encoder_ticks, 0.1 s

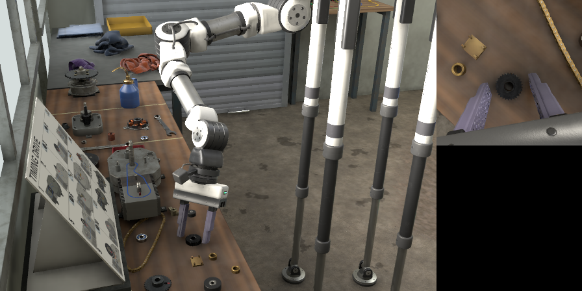R joints -17 83 -110 93 -120 55 57, 515 547 18, 18 38 -91, 91 -41 1, 51. Torso joints 635. Base. Camera 491 1485 690, -3 -90 -43, -100 3 0
1854,2997,795,3102,680,2672,2696,51,635,0,0,2048

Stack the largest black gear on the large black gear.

1853,2996,794,3101,679,2672,2697,11,635,0,0,2048
